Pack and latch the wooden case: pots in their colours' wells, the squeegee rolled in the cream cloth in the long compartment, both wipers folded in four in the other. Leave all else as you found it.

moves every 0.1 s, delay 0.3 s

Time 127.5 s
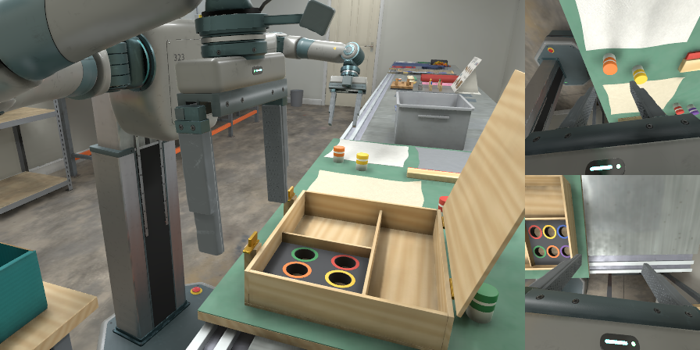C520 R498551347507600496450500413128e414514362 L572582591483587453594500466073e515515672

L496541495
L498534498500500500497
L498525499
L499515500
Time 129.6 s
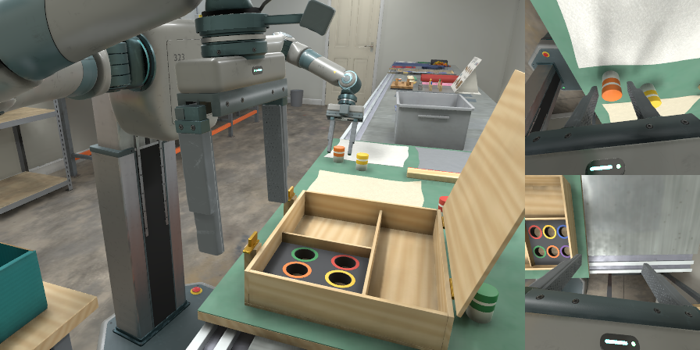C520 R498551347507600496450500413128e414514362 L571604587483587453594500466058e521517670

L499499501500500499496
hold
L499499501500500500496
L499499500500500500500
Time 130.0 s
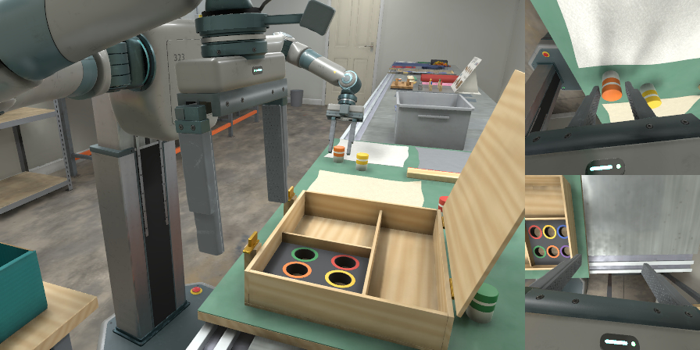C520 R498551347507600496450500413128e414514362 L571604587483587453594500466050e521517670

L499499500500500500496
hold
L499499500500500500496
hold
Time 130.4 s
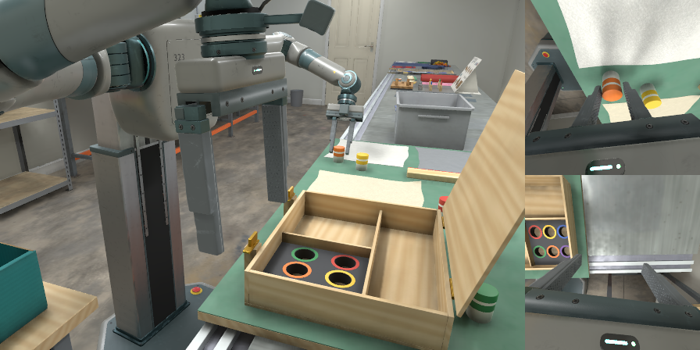C520 R498551347507600496450500413128e414514362 L571604587483587453594500466042e520516670

L499499500500500500496
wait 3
L499490499
L498479495
L495466487
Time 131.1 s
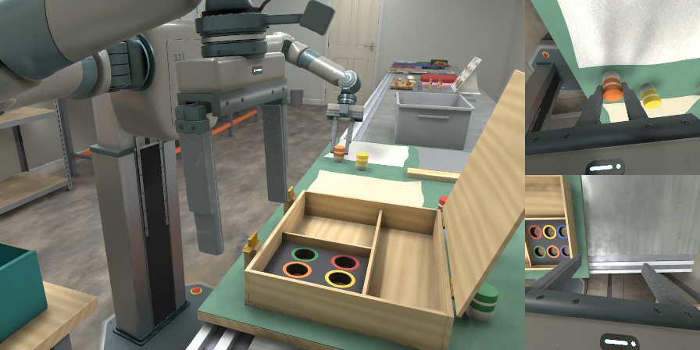C520 R498551347507600496450500413128e414514362 L571604587483587453594500466039e520516670

L492457476
L488453464
L485454453
L482458445
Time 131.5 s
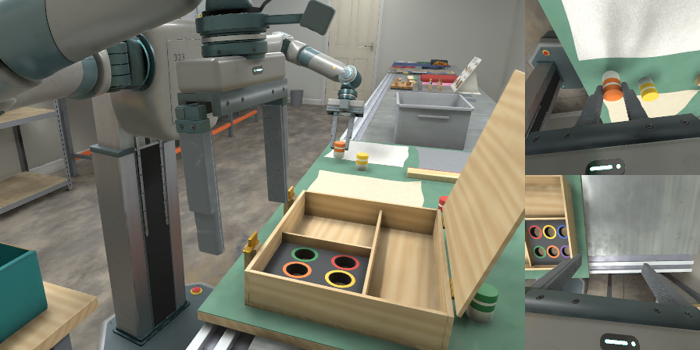C520 R498551347507600496450500413128e414514362 L570596584483587453594500466039e520516670

L481462440
L480466437
L480469435
L479473434
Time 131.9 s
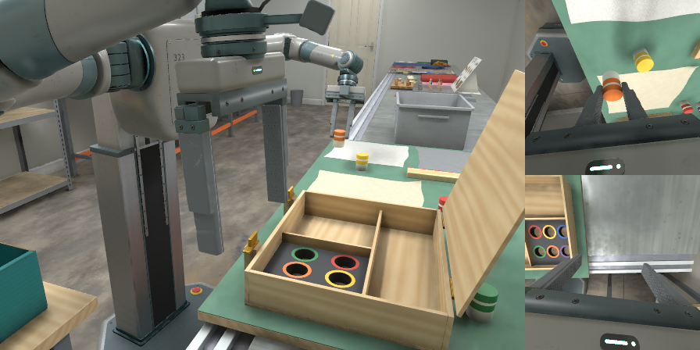C520 R498551347507600496450500413128e414514362 L566583568483587454594500466039e525517667

Re502500501 L478476433e550505462
L478478432e553503456
L478480432e554501450
L478481432e554499445
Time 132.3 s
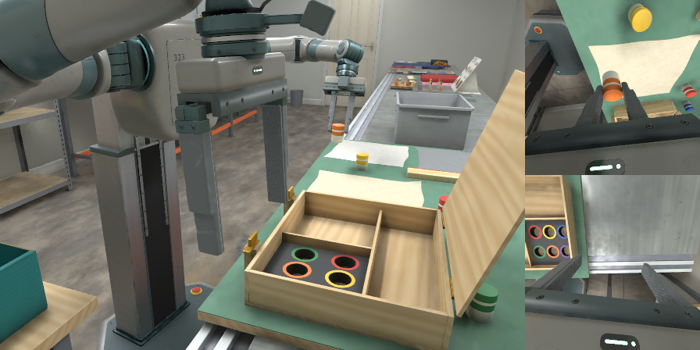C520 R498551347507600496450500413128e414514362 L560575548483587454594500466039e539519658

L478483431e553498440
L477484431e551496432
L477485430e548494428
Re500496500 L477486430e543494425
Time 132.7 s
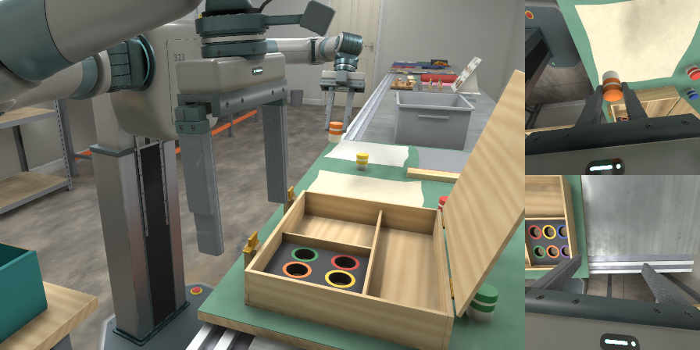C520 R498551347507600496450500413128e414514362 L554569527483587454594500466039e556519642

L477488430e539492421
L478489430
L478491430
L477492430
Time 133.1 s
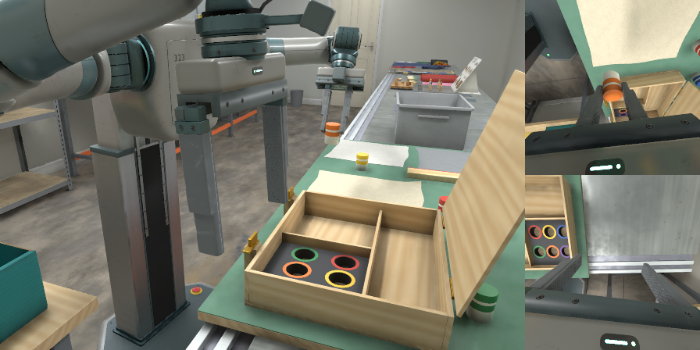C520 R498551347508600496450500413128e414514362 L548565505483587454594501466039e571517620

L477493430
L477495430e512492417
L477496431
L478498431
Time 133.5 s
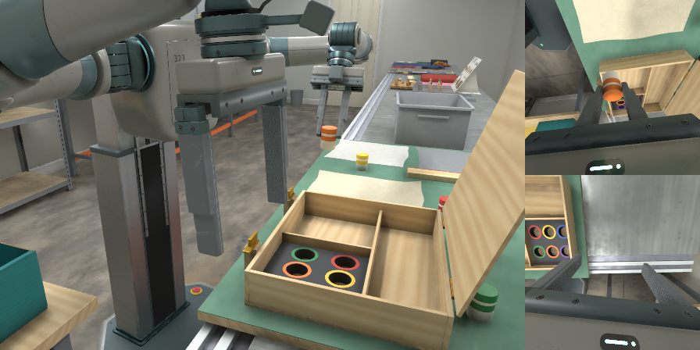C520 R498551347507600496450500413128e413514362 L540562480483587454594501466039e579515594

L478499431
L478501430
L478503430
L478506431e486502427
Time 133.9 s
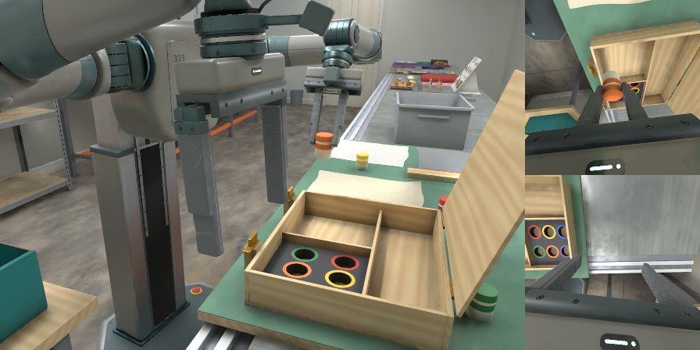C520 R497551347507600496450500413128e413513362 L535562461483587454594501466039e581513569

L478508432e483502431
L478512432
L479517433
L479524435
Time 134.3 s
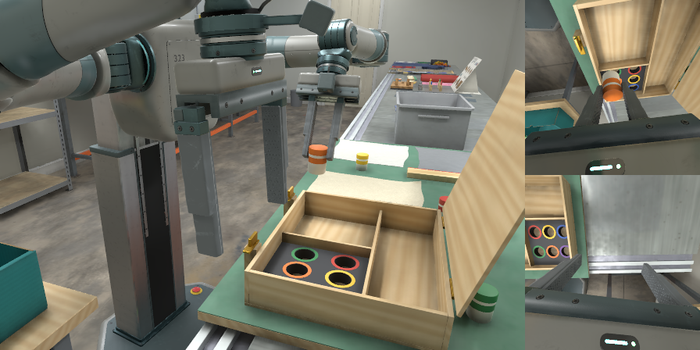C520 R498551347508600496450500413128e413513362 L528564436483587454594501466039e578513546

L480530439
L483541447
L486549455
L490554468
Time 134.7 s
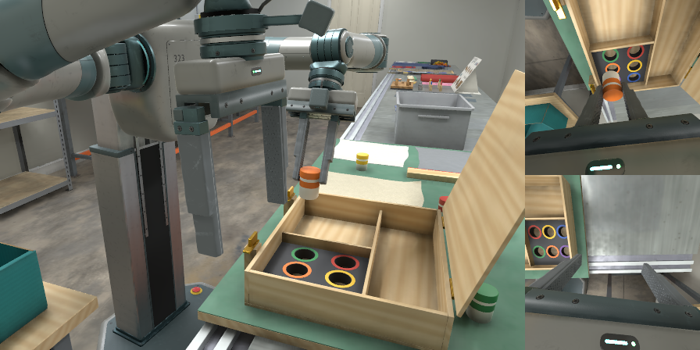C520 R497551347508600496450500413128e413513362 L522570418483587454594501466039e571516526

L494554480
L497546491
L498536497
L499522500
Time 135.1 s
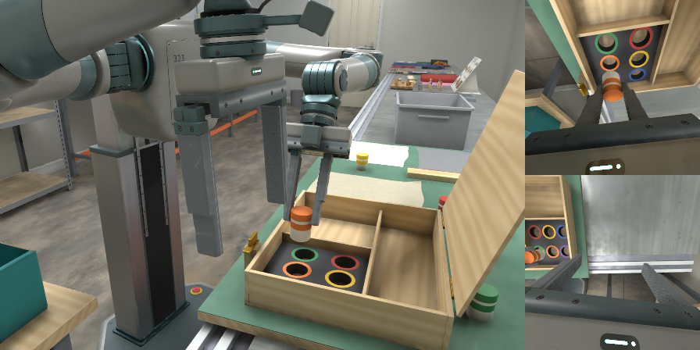C520 R497551347508600496450500413128e414513362 L518588405483587454594501466039e564526515

L500511501
hold
hold
hold
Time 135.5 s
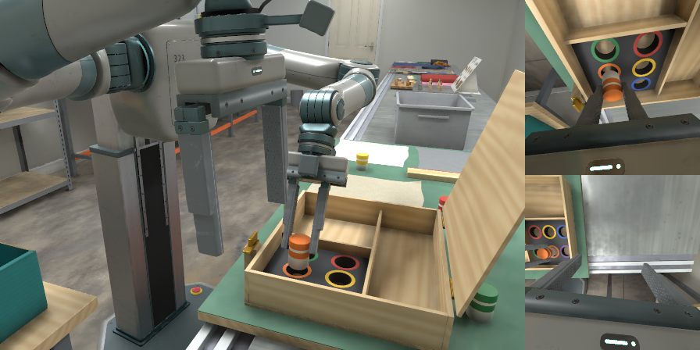C520 R498551347508600496450500413128e414513362 L518595404483587453594500466039e563532514

hold
hold
hold
L500499503
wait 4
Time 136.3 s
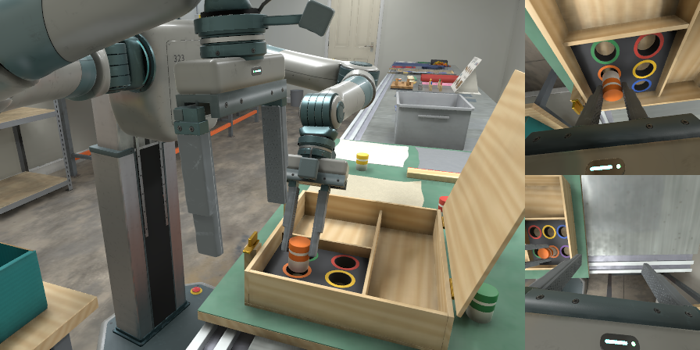C520 R497551347508600496450500413128e413513362 L518596404483587453594500466039e563533514

L498499502
L497500502
L497501502
L497502501
L498503501
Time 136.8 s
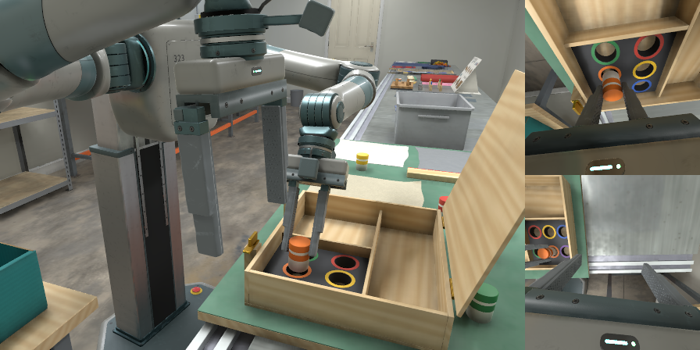C520 R498551347508600496450500413128e414513362 L518596405483587453594500466039e563533514

L499503501
L500503502
L500503502
L500505502
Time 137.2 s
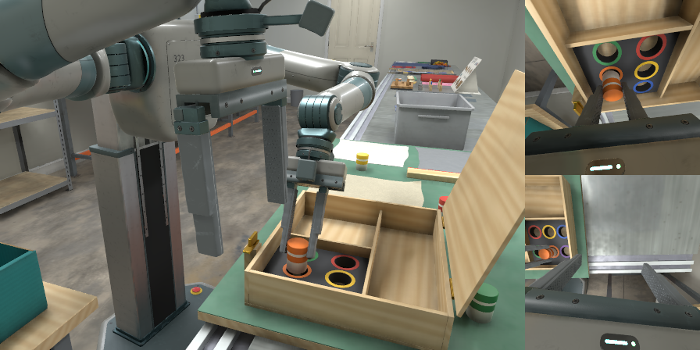C520 R498551347508600496450500413128e414513362 L517597405483587453594500466039e563533514

L499506501
L499507501
L499507501
L500508502
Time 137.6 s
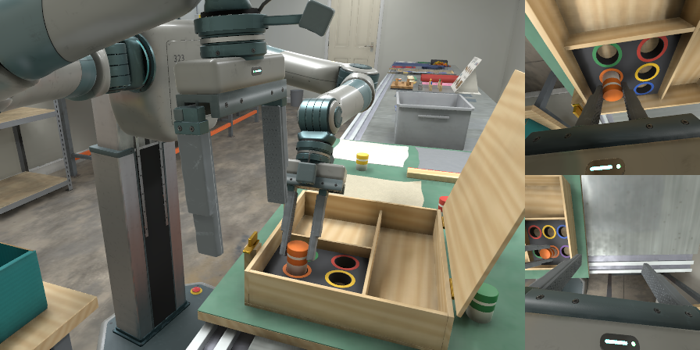C520 R498551347508600496450500413128e414513362 L517599405483587453594500466039e563534514

L500508502
hold
hold
hold
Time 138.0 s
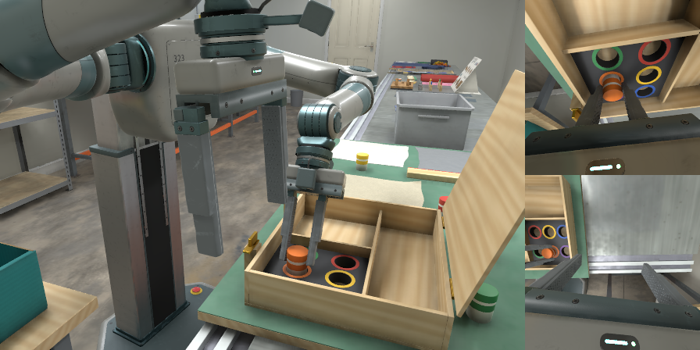C520 R498551347508600496450500413128e414513362 L517602405483587453594500466039e563536514

hold
L499499501500500500510
hold
hold
L500499501
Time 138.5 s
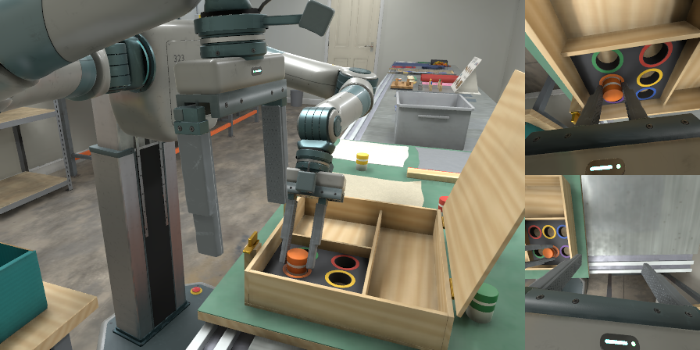C520 R498551347508600496450500413128e414513362 L517603405483587453594500466039e563537514

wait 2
L500489502
L500478503e502485499
L502463506
L503453511
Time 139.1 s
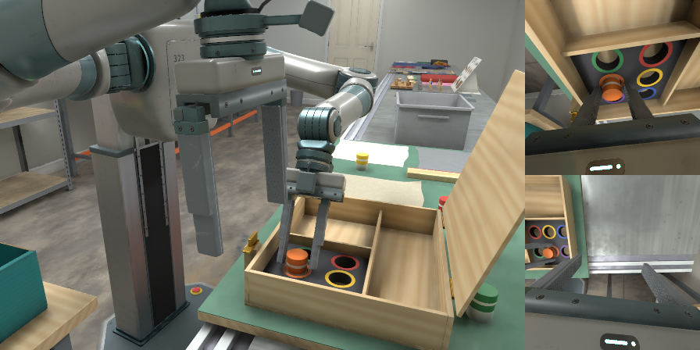C520 R498551347508600496450500413128e414513362 L517603405483587453594500466049e562537514

L508447521
L512446532
L518451543
L521458552500500500503
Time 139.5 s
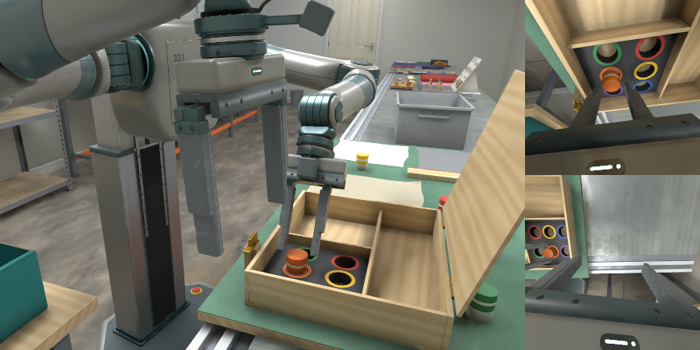C520 R497551347508600496450500413128e413513362 L518590407483587453594500466049e565528516

L524466558
L525472561
L526478563e522486561
L527482564500501500504
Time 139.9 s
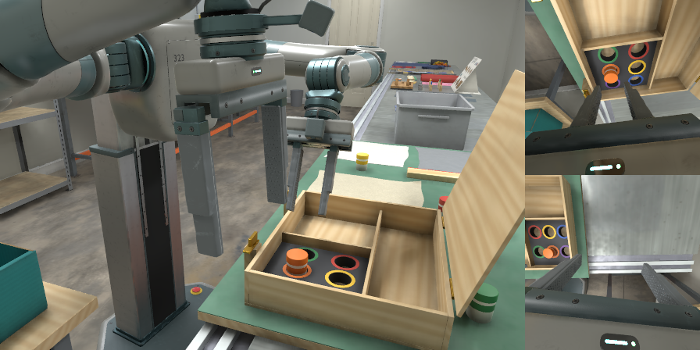C520 R498551347508600496450500413128e413513362 L523577419483587453594500466052e573520530

L527485565
L528488566
L528490567
L528492567501500501503
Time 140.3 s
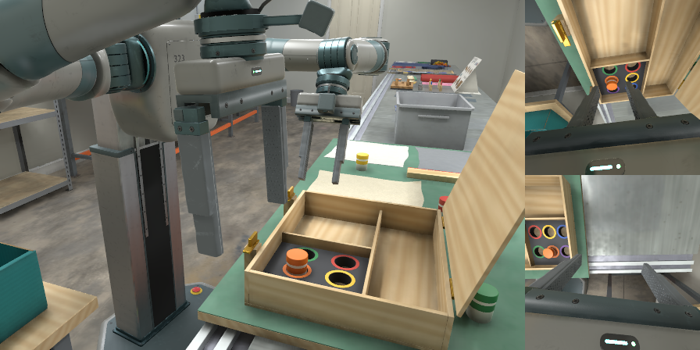C520 R497551347508600496450500413128e414514362 L531571438484587453594499466056e579516550

L528493566e503500571
L528495566e499498572
L528496566
L528497567500500500503
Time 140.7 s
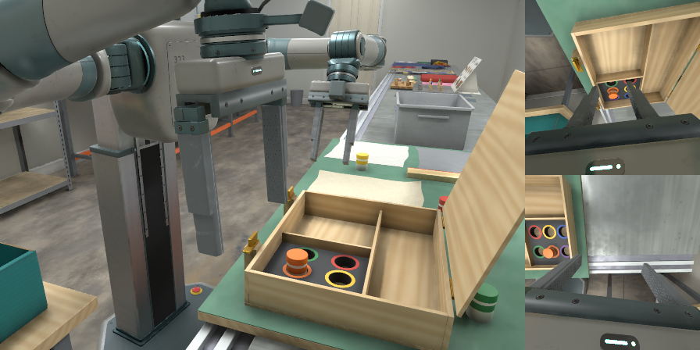C520 R498551347508600496450500413128e414514362 L540568458483586453594500466059e582516572

L528498567
L528499567
L528500566
L528501566e477504567
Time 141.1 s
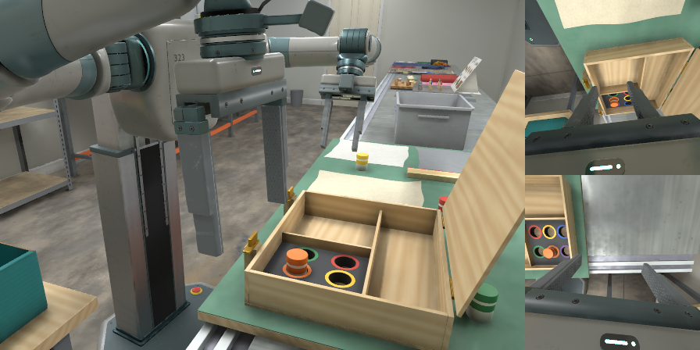C520 R498551347508600496450500413128e413513362 L549566478483586453594500466062e579517596

L528502566e474503565
L528503566e471501562
L528505566
L528506566
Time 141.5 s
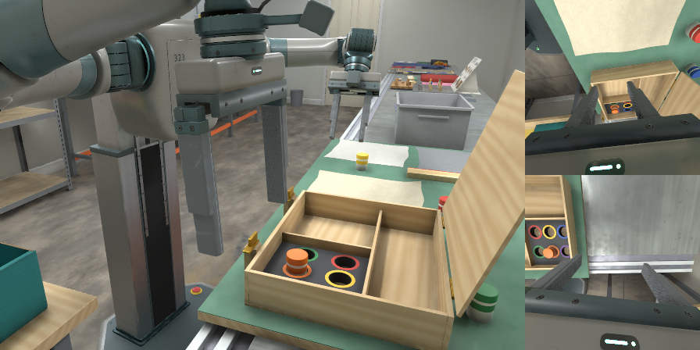C520 R498551347508600496450500413128e413513362 L558566498483586452594500466062e572518618

L528508566
L528509565
L528511565
L528513564
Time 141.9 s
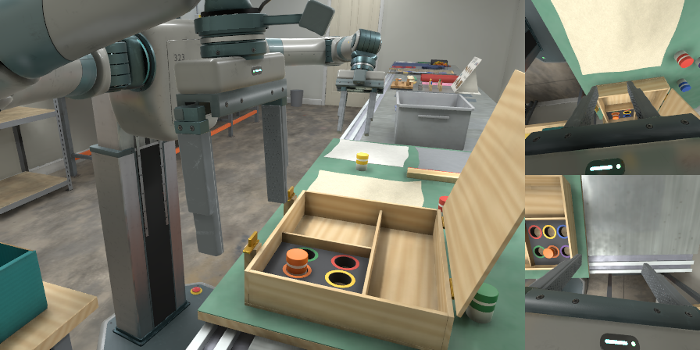C520 R498551347508600496450500413128e413513362 L567568521483586452594500466062e561519636

L527517564
L526521563
L525527560
L523534556
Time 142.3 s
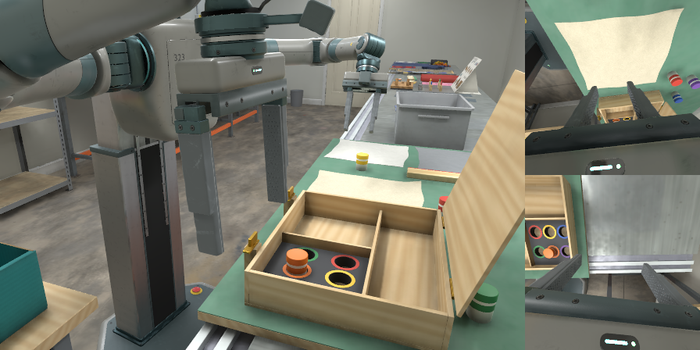C520 R498551347508600496450500413128e413513362 L575572538483586452594500466062e550520649

L520544549
L516551540
L511554529501500499500
L507553519
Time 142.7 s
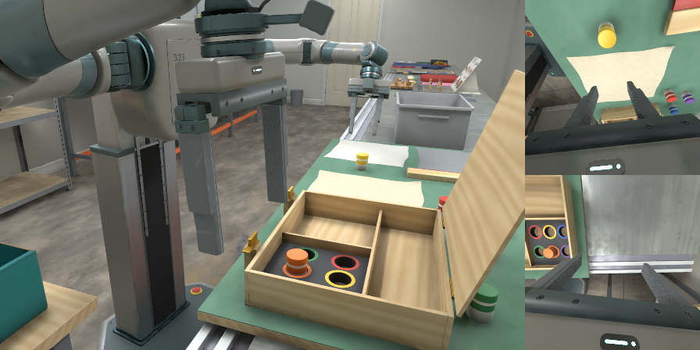C520 R498551347508600496450500413128e413513362 L583581557483586452594500466062e541520657

L503545510
L501535505
L500521502
hold
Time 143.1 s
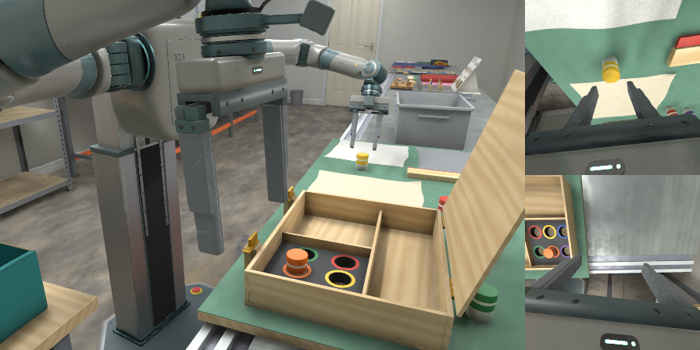C520 R498551347507600496450500413128e414513362 L586597566483586453594500466062e540522658

hold
hold
L499500500
hold
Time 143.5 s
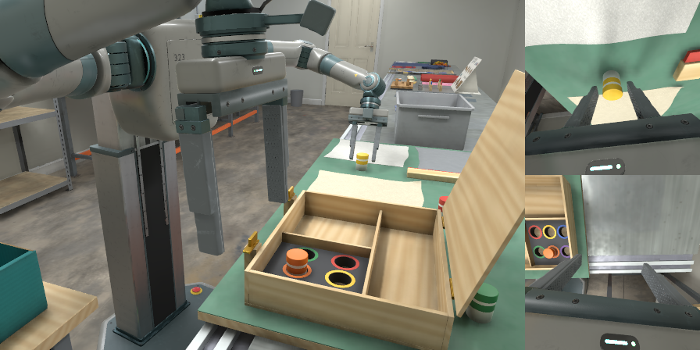C520 R498551347507600496450500413128e414513362 L587604566483587453594500466062e540523657

hold
hold
L499499500
L498499499
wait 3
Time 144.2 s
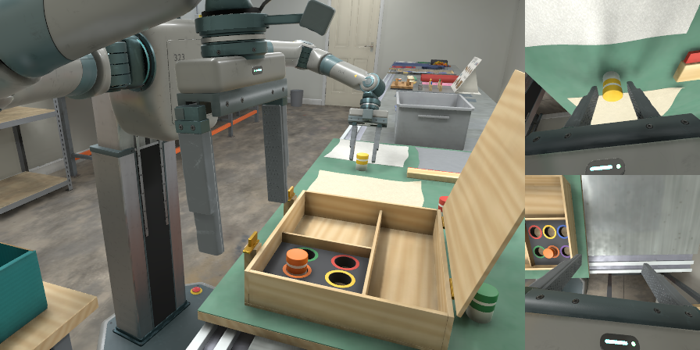C520 R498551347507600496450500413128e414513362 L587604566483587453594500466062e541523657

hold
L499499500500500500496
hold
L499499500500500500496
hold
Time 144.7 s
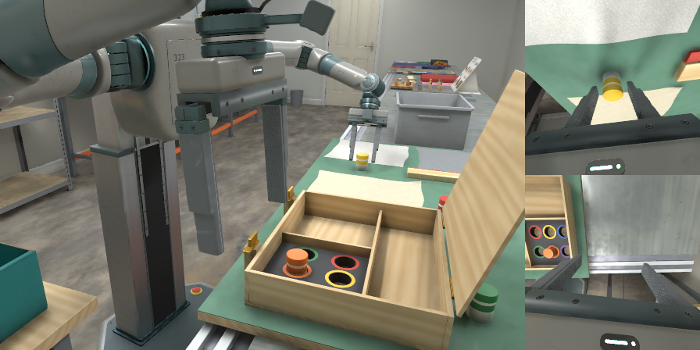C520 R498551347507600496450500413128e414513362 L586604566483587453594500466059e541523657

L500499501500500500496
hold
L499499501500500500496
L499499500
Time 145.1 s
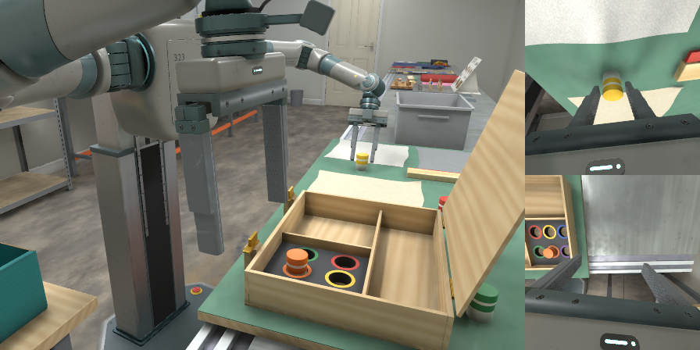C520 R498551347507600496450500413128e414513362 L586604566483587453594500466050e541523657

L499499500500500500496
hold
L499500500500500500496
hold
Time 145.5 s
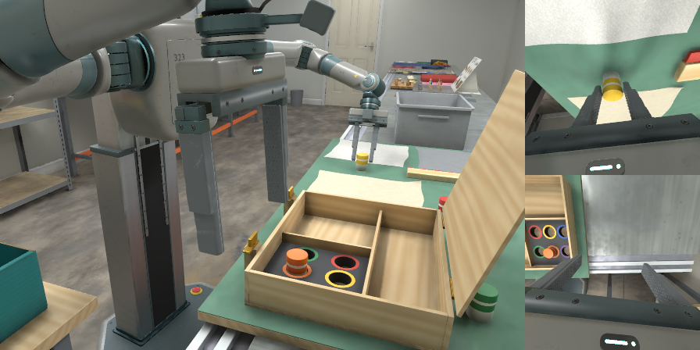C520 R498551347507600496450500413128e414513362 L586604566483587453594500466042e541523657

L499500500500500500496
hold
L499500500500500500496
hold
hold
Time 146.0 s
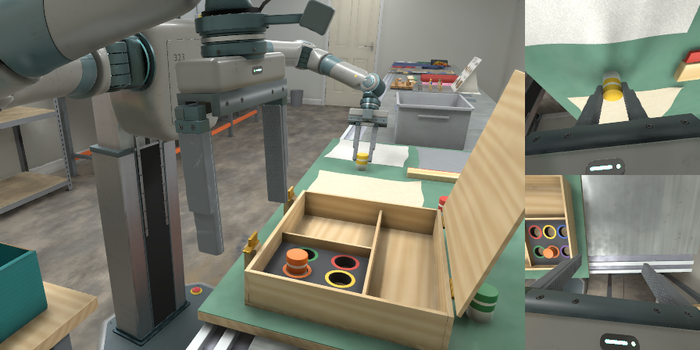C520 R498551347507600496450500413128e414513362 L586604566483587453594500466039e541524657

L498490499
L498479496
L496465487
L493456478
Re502500501 L488452465e512494490
L485452455e519495485
L482456447e525496478
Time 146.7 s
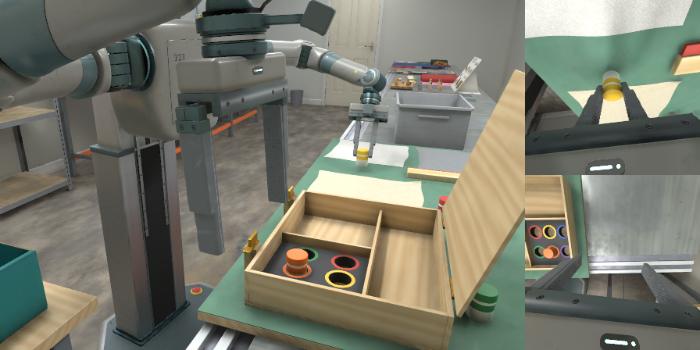C520 R498551347507600496450500413128e414513362 L585595562483587453594500466039e541522657

L481460442e530497472
L480465439
L479468437
L478472435
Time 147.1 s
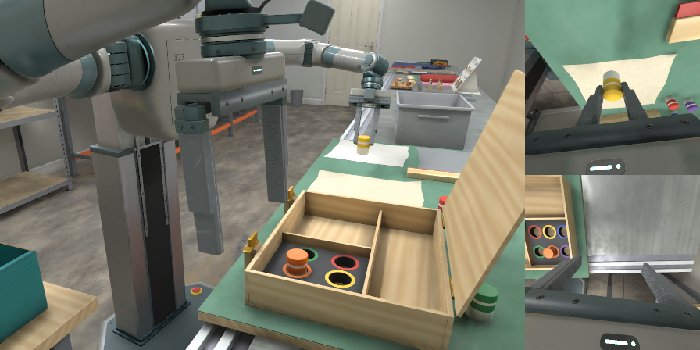C520 R498551347507600496450500413128e414514362 L581583548483587454594500466039e547521651

L478475434
L478477433
L478479433e537493444
L477481432e535492441
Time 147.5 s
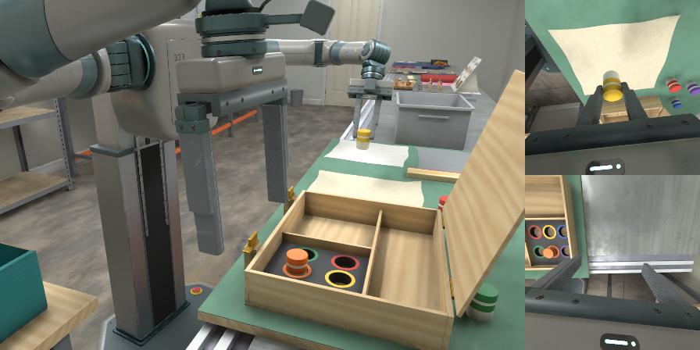C520 R498551347507600496450500413128e414513362 L575574528483587454594500466039e558521639

L477482432e533492437
L477484432e530492434
L478486432e527493432
L478488431e524492430
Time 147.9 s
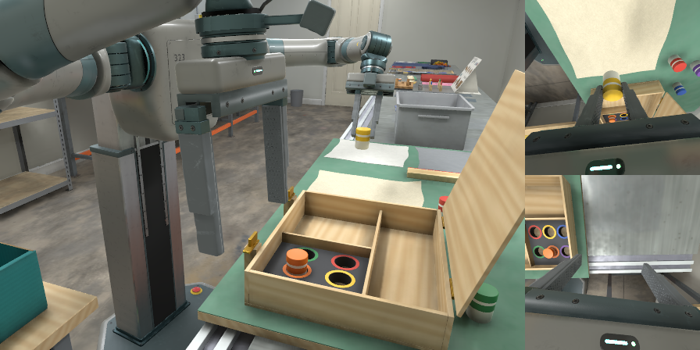C520 R498551347507600496450500413128e414514362 L569568507483587454594500466039e570518622

Re502501500 L477489431e520491429
L477490431
L477492431
L477492431
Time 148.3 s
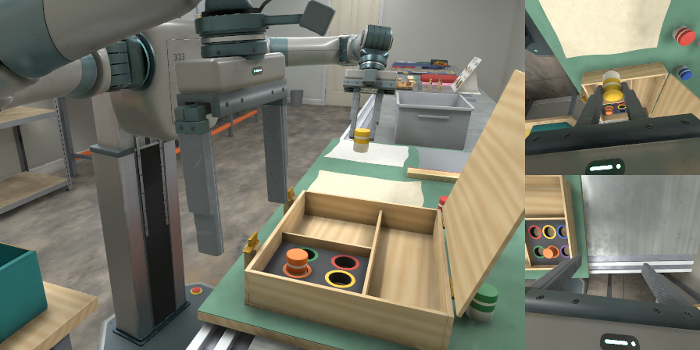C520 R498551347508600496450500413128e413513362 L563564485483587454594501466039e578516601

L477494431
L477497431e500494426
L477498431
L477500432
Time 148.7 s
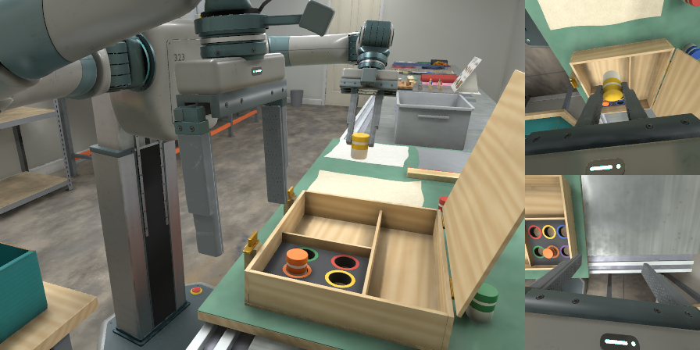C520 R498551347508600496450500413128e413513362 L556562463483587454594501466039e581513578

L477502432
L477505432
L477508432
L478512433
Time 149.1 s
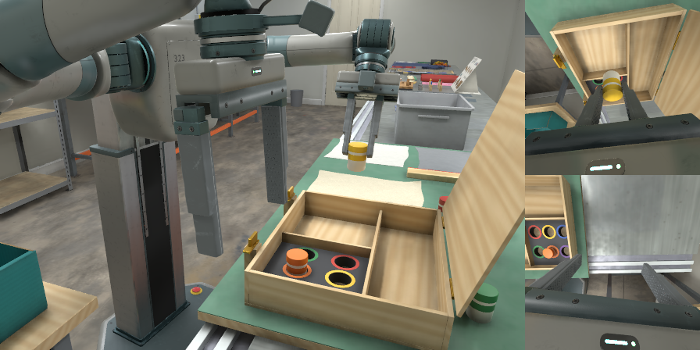C520 R497551347508600496450500413128e414514362 L549563439483587454594501466039e580512556

L478517434
L479524437
L480531441
L483542448
